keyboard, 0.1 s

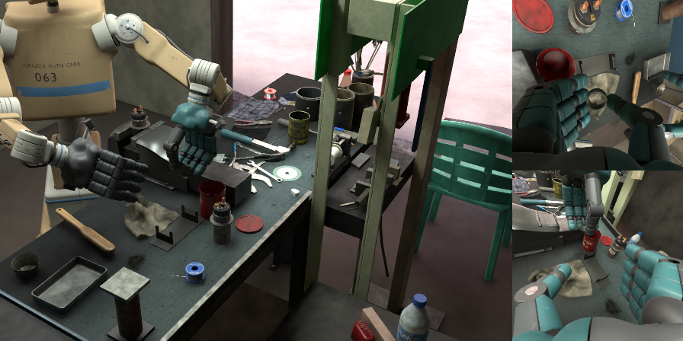R -333 889 1376, 81 50 30, 46 -25 -85, 100, tips 0 -65 180, 43 61 183, 14 61 183, -14 61 183, -43 61 183. L -193 911 1487, -24 91 -34, -60 -41 -69, 31, tips 0 29 179, 43 -28 183, 14 -28 183, -14 -28 183, -43 -28 183. Camera 1094, 1 53 85, 100 -2 0

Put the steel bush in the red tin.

R> x1 L> d14 f4 s1 i1 q3 x15
